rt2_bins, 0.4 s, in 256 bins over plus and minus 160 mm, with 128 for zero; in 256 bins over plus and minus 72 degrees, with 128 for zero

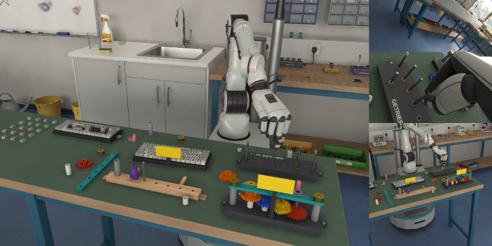R 480 220 963, 5 5 -100, 76 64 7, 0, tips 22 55 177, 23 78 178, 9 64 89, -14 61 80, -31 59 72. Base. Camera 1560 249 1513, -86 -30 -41, -32 95 0

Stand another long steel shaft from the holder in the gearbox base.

0 127 129 127 128 128 128 255 128 128 128 128 128 128 128 128 128 128 128 128 128 128 128 128 128 128
